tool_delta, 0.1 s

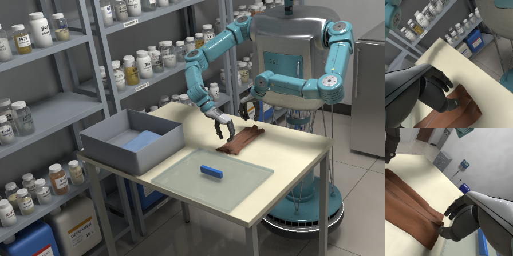R 38 885 1684, 5 100 -3, 77 -6 -64, 30, tips 15 25 124, 21 69 125, 4 69 125. L 165 883 1844, 4 100 -4, 76 -5 -64, 30, tips 15 -24 125, 21 -69 126, 4 -69 126. Base. Camera 953, -5 44 90, 99 12 0

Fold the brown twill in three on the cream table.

R498506509502499500498t500501500i500498499m500500500 L500503506502500500499t500500500i500501500m500500500 B500500500
